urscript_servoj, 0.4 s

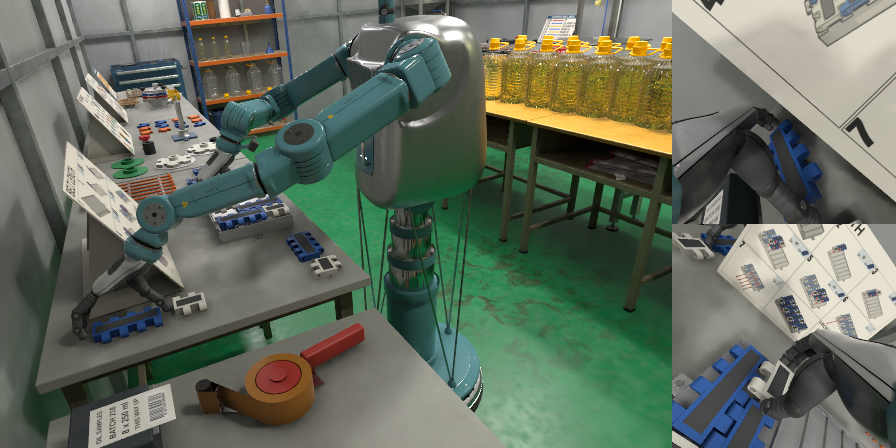R joints 69 9 -75 86 37 -81 57, 520 26 925, -10 -4 -99, 96 25 -11, 55, tips 15 9 124, 21 78 126, 4 79 125. L joints 71 26 -64 29 46 -43 26, 692 400 863, 0 10 -100, -97 -26 -2, 96, tips 15 26 115, 21 -119 116, 4 -120 117. Torso joints 338. Base. Camera 390 1154 1365, -13 -89 -43, -98 18 -8
servoj([1.2126, 0.1641, -1.3169, 1.5011, 0.6444, -1.4098, 0.9988]) # right
rq_move(109) # right
set_thumb([0.015, 0.009, 0.124]) # right
set_index([0.021, 0.078, 0.126]) # right
set_middle([0.004, 0.079, 0.125]) # right
servoj([1.2367, 0.4474, -1.1196, 0.5111, 0.7955, -0.7511, 0.4467]) # left
rq_move(0) # left
set_thumb([0.015, 0.026, 0.115]) # left
set_index([0.021, -0.119, 0.116]) # left
set_middle([0.004, -0.120, 0.117]) # left
set_torso([0.338])
set_base([0.000, 0.000, 0.0000])

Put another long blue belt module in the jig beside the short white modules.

servoj([1.2121, 0.1635, -1.3168, 1.4993, 0.6422, -1.4106, 1.0026]) # right
rq_move(148) # right
set_thumb([0.015, 0.018, 0.124]) # right
set_index([0.021, 0.073, 0.125]) # right
set_middle([0.004, 0.075, 0.125]) # right
servoj([1.2352, 0.4375, -1.1173, 0.4892, 0.7981, -0.7380, 0.4369]) # left
set_thumb([0.015, 0.022, 0.117]) # left
set_index([0.021, -0.115, 0.119]) # left
set_middle([0.004, -0.116, 0.120]) # left
